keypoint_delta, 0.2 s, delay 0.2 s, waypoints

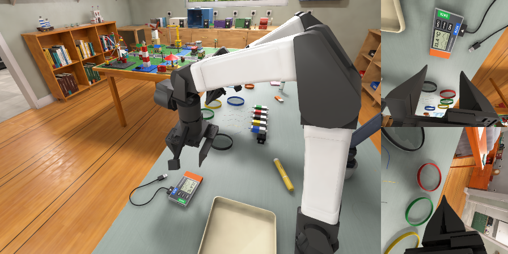R 64 370 700, -70 63 -33, -56 -78 -29, 0. L -19 393 391, 6 98 21, -91 -4 42, 75. Camera 478, -2 58 82, 100 3 0

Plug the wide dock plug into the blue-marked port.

R500500500500500500500500500 L500485496505501496498498501
